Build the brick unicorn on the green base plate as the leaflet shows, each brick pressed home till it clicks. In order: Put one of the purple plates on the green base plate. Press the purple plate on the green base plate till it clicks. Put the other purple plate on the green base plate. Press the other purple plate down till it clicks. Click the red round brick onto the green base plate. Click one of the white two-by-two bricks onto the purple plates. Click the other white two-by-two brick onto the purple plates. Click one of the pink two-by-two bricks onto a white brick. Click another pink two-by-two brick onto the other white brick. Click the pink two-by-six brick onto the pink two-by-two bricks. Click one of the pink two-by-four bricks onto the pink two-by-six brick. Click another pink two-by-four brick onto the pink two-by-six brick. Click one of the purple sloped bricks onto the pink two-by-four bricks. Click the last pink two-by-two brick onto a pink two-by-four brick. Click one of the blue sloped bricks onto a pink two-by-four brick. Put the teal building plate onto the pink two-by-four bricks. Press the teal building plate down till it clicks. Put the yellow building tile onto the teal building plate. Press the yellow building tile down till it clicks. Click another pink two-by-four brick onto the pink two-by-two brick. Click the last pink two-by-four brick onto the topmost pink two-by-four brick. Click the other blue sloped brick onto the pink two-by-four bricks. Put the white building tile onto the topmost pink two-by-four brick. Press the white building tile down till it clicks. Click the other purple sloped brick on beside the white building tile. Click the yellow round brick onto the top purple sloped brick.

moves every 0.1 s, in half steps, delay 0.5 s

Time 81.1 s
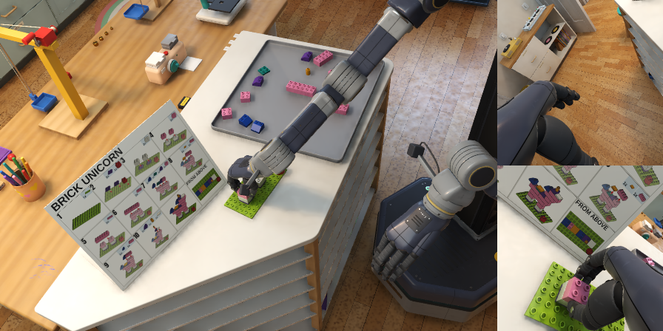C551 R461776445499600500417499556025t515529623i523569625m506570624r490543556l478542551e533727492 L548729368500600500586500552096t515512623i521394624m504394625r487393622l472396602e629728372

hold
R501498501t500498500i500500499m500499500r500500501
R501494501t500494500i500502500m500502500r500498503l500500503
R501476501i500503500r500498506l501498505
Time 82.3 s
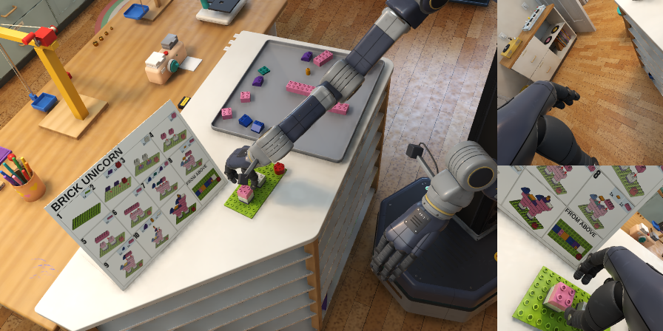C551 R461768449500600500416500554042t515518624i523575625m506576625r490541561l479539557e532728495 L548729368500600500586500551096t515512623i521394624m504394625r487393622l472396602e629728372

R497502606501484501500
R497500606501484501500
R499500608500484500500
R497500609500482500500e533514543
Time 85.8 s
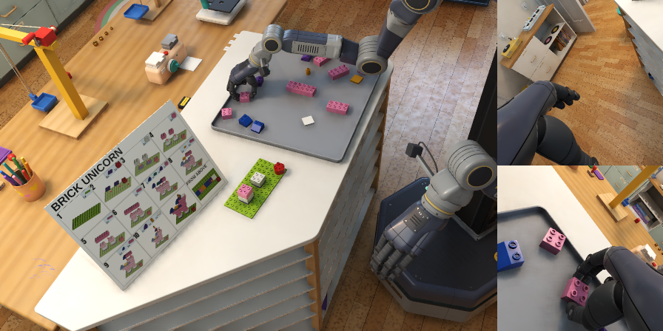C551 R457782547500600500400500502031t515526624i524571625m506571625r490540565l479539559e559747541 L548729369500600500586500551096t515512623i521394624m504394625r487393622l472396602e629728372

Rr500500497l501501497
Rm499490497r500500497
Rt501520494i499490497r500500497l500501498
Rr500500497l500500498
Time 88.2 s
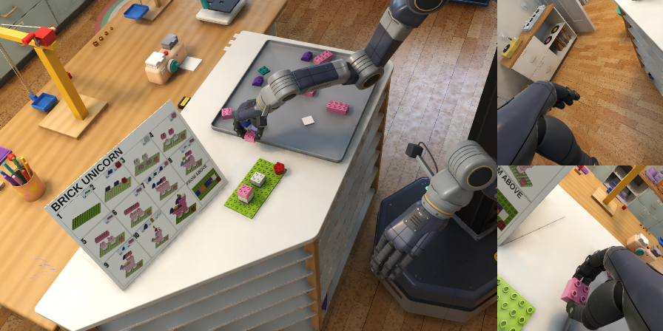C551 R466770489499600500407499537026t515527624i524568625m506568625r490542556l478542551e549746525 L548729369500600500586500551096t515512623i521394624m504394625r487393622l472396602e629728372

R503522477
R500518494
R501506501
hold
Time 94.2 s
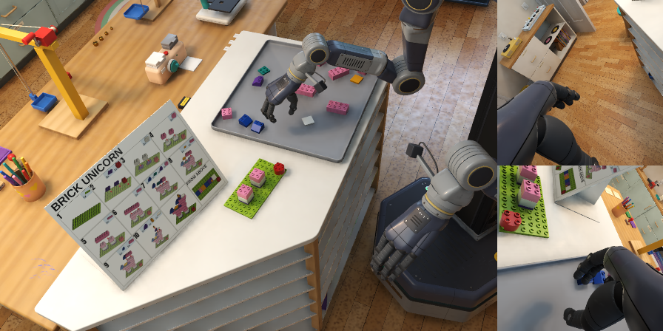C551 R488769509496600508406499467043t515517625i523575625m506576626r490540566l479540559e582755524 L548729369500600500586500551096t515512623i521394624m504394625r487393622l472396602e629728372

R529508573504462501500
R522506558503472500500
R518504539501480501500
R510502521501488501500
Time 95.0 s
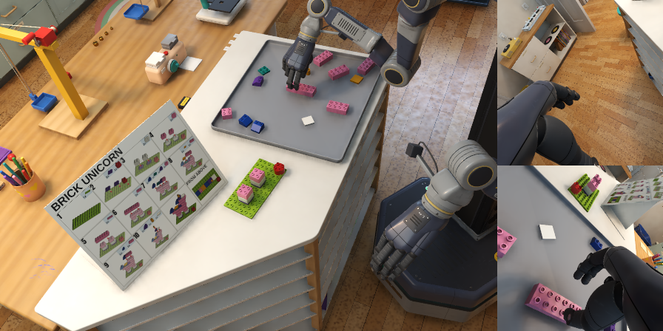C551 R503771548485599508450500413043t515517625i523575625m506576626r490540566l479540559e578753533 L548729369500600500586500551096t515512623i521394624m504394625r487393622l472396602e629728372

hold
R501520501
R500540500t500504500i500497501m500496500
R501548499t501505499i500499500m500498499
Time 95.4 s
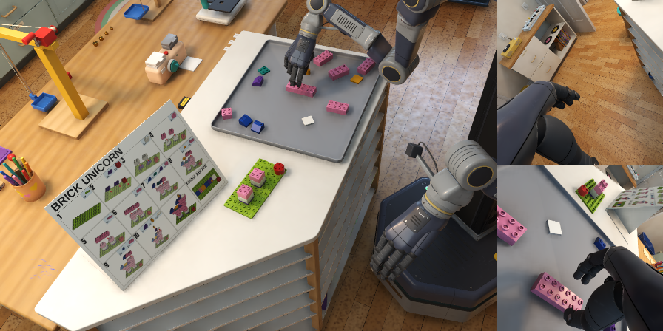C551 R504771551484598508455500411043t515517625i523575625m506576626r490540566l479540559e578753535 L548729369500600500586500551096t515512623i521394624m504394625r487393622l472396602e629728372

R503542500500500500500t501512498i500495499m500494498r500500498l500500499
R503526500t500503499i500498499m500498499r500500499l500499500
R501508501t500507499i500496500m500496500r500500498l500500499
Rt500496501i500500501m500501501r500500501l500500501
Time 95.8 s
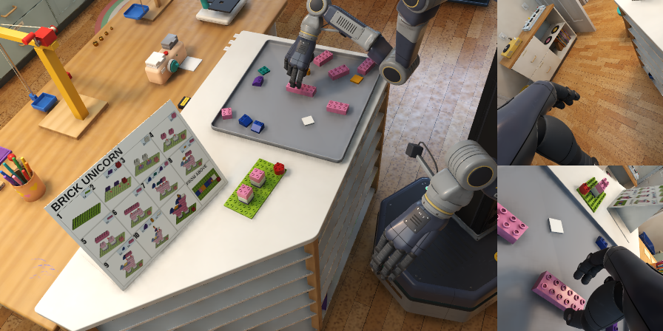C551 R504774551484598508455500411043t515518625i523575625m506576626r490540566l479540559e578753534 L548729369500600500586500551096t515512623i521394624m504394625r487393622l472396602e629728372

Rt500500501
Rt500507499i500498499m500497499r500500499l500500499
Rt501518496i499491498m500491498r500500497l501500497
Rt502520494i499489498m499489497
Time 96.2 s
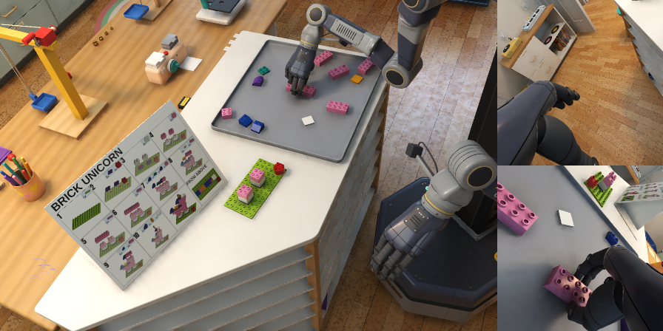C551 R504782551484598508454500411031t515525623i523571625m506571624r490540565l479539559e580754531 L548729369500600500586500551096t515512623i521394624m504394625r487393622l472396602e629728372

Rm499489497r500500497l501501498
Rt502519494i499489498r500500497l500500498
Rl500500498
Rt501519494r500500497l500500498
hold
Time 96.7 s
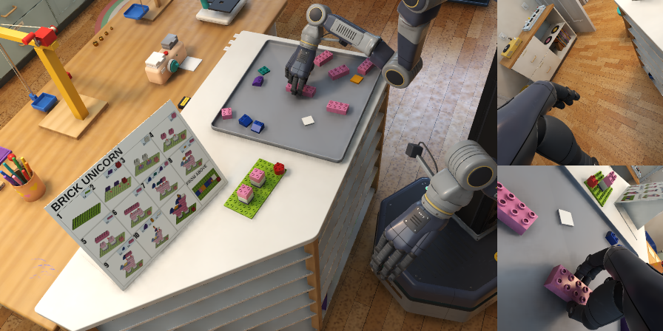C551 R504782551484598508454500411027t515528624i523570625m507570625r490540564l479539557e580754531 L548729369500600500586500551096t515512623i521394624m504394625r487393622l472396602e629728372

R501496501i499490497r500501497l500501498
R501476501
R500454500500504500500
R494436494500516500500r499501499l500501499
R483430486500528500500
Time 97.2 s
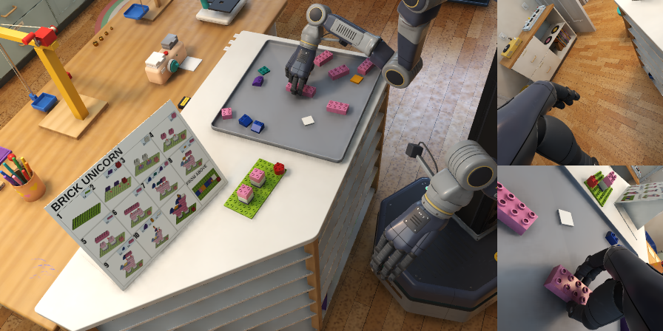C551 R504782551484598508454500411026t515528624i523569626m506569625r490540560l479540554e580754531 L548729369500600500586500551096t515512623i521394624m504394625r487393622l472396602e629728372

R459446468500536500500
R434468450500540500500r500501499l500500499
R423484436499540501500
R425494428499540501500
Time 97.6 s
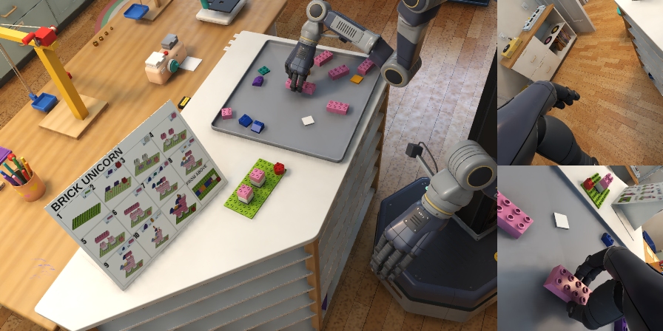C551 R504777551484598508453500412026t515528624i523569625m506569625r490541557l478541552e579753532 L548729369500600500586500551096t515512623i521394624m504394625r487393622l472396602e629728372

R434500419499540501500
R442500413501540501500e483498497
R449500409501540501500
R453498407500542503500
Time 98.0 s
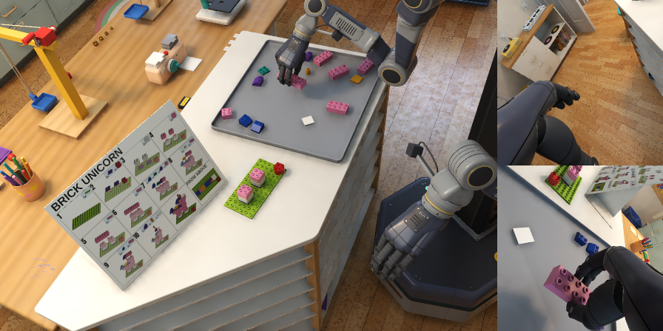C551 R495766544487598512433500426026t515528624i523569625m506569625r490542557l478542551e576753533 L548729369500600500586500552096t515512623i521394624m504394625r487393622l472396602e629728372

R458500403500542503500
R460500403500540503500
R463500403499540501500
R465498401499540501500
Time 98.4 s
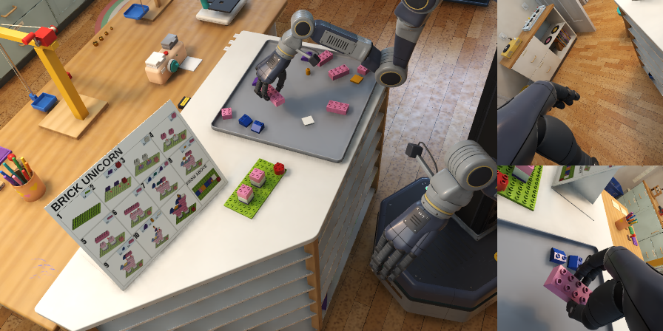C551 R480765527492599515414500449026t515528624i523569625m506569625r490542556l478542551e572752532 L548729369500600500586500551096t515512623i521394624m504394625r487393622l472396602e629728372

R469498400500542500500
R475498400500542500500
R480496400499540501500
R487494398499540501500e435450426
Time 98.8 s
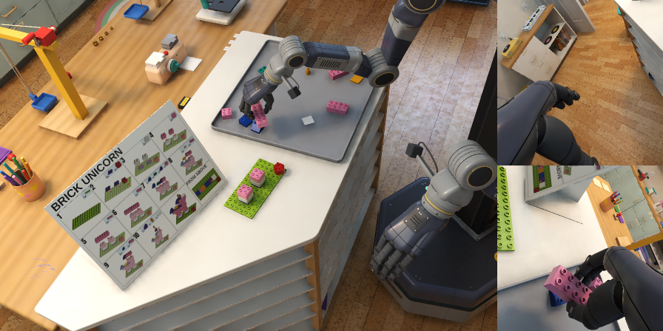C551 R471765506496598517402500478026t515528624i523569625m506569625r490542556l478542551e562750530 L548729369500600500586500552096t515512623i521394624m504394625r487393622l472396602e629728372

R500494400500540503500e447446417
R510496404500540503500
R516498415499534501500
R516500429500528500500
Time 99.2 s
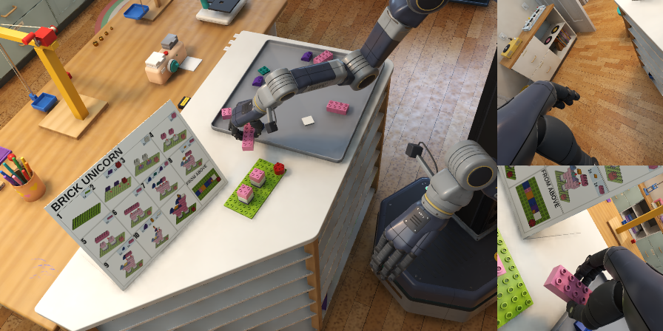C551 R464765484502598518400500509026t515528624i523569625m506569625r490542556l478542551e545743521 L548729369500600500586500551096t515512623i521394624m504394625r487393622l472396602e629728372

R511512457500518500500
R505522483497508500500
R501518499
hold
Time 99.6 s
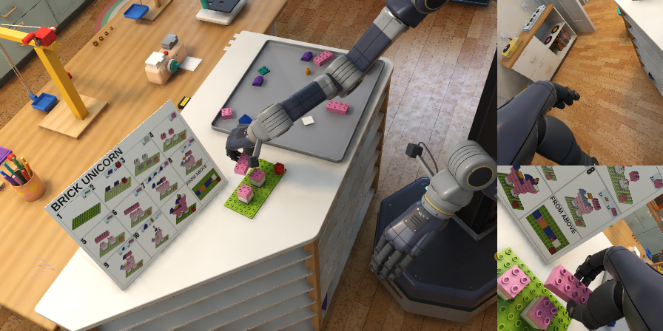C551 R463764462506598517408499538026t515528624i523569625m506569625r490542556l478542551e533732503 L548729368500600500586500552096t515512623i521394624m504394625r487393622l472396602e629728372

R501500501500500500500
R501498501
hold
hold
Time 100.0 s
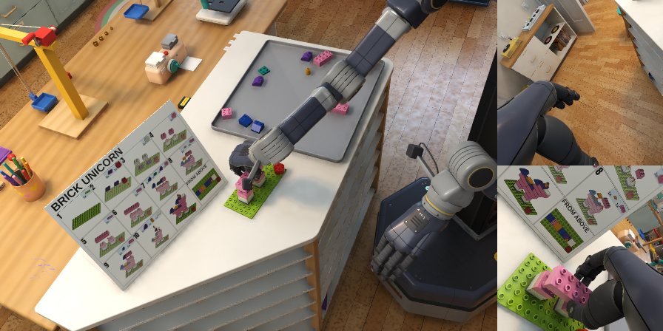C551 R465767451508598516414499551026t515528624i523569625m506569625r490542556l478542551e532726492 L548729368500600500586500552096t515512623i521394624m504394625r487393622l472396602e629728372

hold
R501500504
R501502504501502501500
R501504501
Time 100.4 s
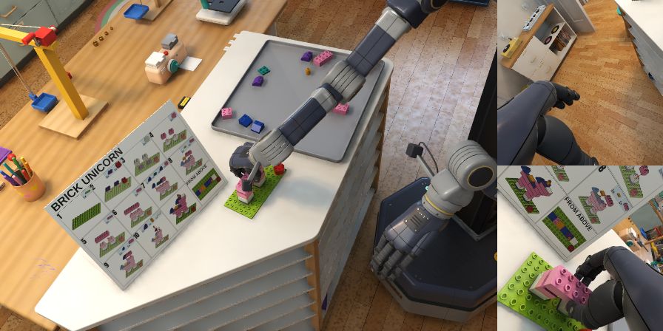C551 R465768451508599515414499551026t515528624i523569625m506569625r490542556l478542551e532726492 L548729368500600500586500551096t515512623i521394624m504394625r487393622l472396602e629728372

R501504501
R501506501
R501506501
hold
hold
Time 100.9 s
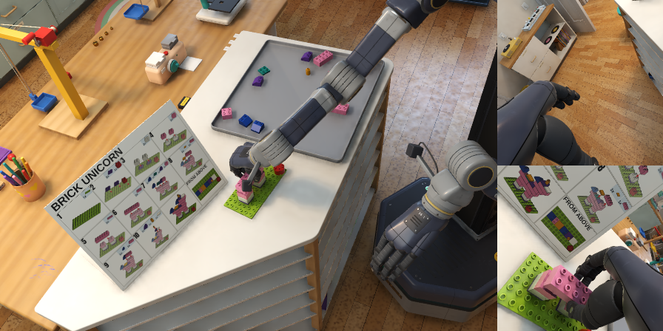C551 R465768452508598516415498552026t515528624i523569625m506569625r490542556l478542551e532726492 L548729368500600500586500551096t515512623i521394624m504394625r487393622l472396602e629728372

R501506501t502523493i499488497m500488496r500501500
R501510501t502527490i499486496m500486495
R503514503t502528489
R503518503i498485496m500486494
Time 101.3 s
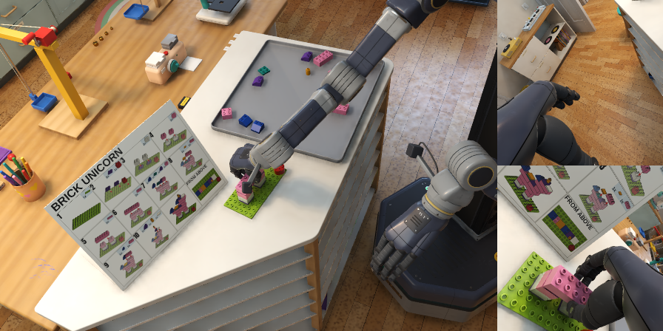C551 R465769451508598516415498552026t515528624i523569625m506569625r490542556l478542551e533726492 L548729368500600500586500551096t515512623i521394624m504394625r487393622l472396602e629728372

R500524503
R503528503
R503532503t504529490i499486496m499486496
R503534503
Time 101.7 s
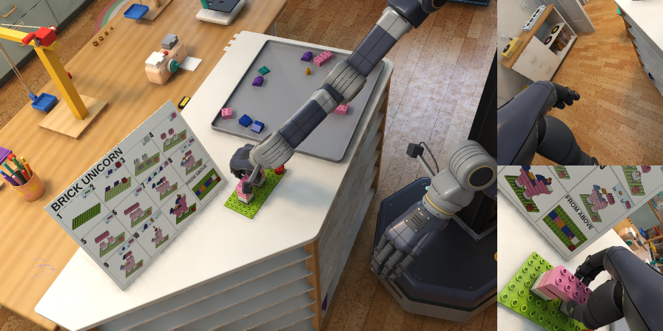C551 R465770451507598516415498552026t515528624i524569625m506569625r490543556l478542551e533726492 L548729369500600500586500551096t515512623i521394624m504394625r487393622l472396602e629728373

hold
hold
hold
R503514506t502515496i500493498m500493498
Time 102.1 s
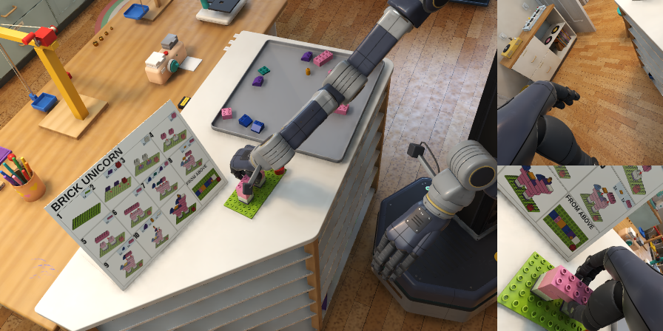C551 R465771451506599516415497552025t514528623i523568625m507568624r490543556l478542551e533726491 L548729368500600500586500552096t515512623i521394624m504394625r487393622l472396602e629728373

R503500506t501500500i500500501m500499500
R503498503t500499500i500501500m500501500
Rt500498500i500503500m500503500
Rt500498500i500503500m500503500
Rt500498500
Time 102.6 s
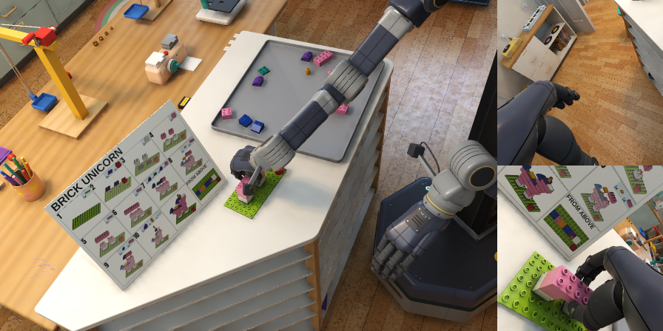C551 R465771451506599516415497553025t513528623i523568625m506568624r490543556l478542551e533726491 L548729369500600500586500551096t515512623i521394624m504394625r487393622l472396602e629728373

Rt500497500i500501500r500500501l500500501
R500496503t501495500i500503500m500503500r500498503l500499504
R500476503t501495501r500497504l501497504
R504456507i501502500r500497504l501499504
